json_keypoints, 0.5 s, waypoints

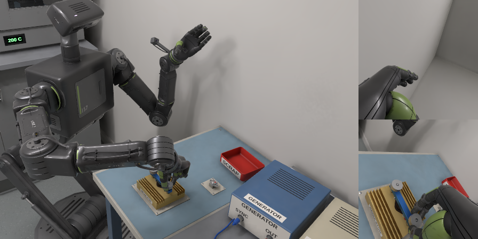R 532 -198 70, 0 0 -100, -8 100 0, 17, tips 15 30 123, 24 63 125, 6 63 125, -10 42 57, -22 42 51. L 418 144 393, 45 -83 33, -49 -53 -69, 96, tips 15 12 123, 21 -106 124, 4 -106 125, -13 -107 122, -28 -104 102. Base. Camera 860 -874 756, -35 78 -52, 90 44 5
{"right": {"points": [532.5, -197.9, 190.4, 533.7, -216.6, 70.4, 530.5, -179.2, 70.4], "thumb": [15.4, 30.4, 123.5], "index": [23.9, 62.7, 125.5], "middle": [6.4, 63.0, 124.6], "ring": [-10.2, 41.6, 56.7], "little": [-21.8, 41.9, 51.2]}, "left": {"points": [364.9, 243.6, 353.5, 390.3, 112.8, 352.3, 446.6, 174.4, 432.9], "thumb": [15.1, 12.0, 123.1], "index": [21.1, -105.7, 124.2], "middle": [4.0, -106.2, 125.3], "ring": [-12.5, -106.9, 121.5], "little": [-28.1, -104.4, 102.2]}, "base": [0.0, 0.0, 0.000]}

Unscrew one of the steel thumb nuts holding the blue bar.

{"right": {"points": [532.8, -196.7, 190.7, 544.1, -215.5, 70.7, 520.7, -179.1, 70.6], "thumb": [15.6, 26.3, 123.8], "index": [23.8, 66.9, 125.5], "middle": [6.5, 67.0, 124.7], "ring": [-10.4, 41.7, 56.8], "little": [-21.5, 42.0, 51.1]}, "left": {"points": [364.6, 244.3, 353.6, 389.9, 113.4, 352.4, 446.1, 175.0, 433.1], "thumb": [15.0, 12.0, 123.1], "index": [21.1, -105.6, 124.2], "ring": [-12.6, -106.9, 121.5]}}
